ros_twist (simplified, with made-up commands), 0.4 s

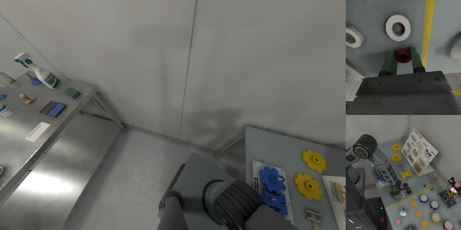R -93 -358 867, 0 0 -100, -96 -28 -1, 34. Base. Camera -4 203 1600, 43 28 -86, 55 -84 0

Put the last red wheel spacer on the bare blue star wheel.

twist: {linear: {x: 0.040, y: 0.011, z: 0.138}, angular: {x: 0.00, y: 0.00, z: 0.00}}
gripper: {position: 0.023}
cmd_vel: {linear: {x: 0.000, y: 0.000}, angular: {z: 0.000}}
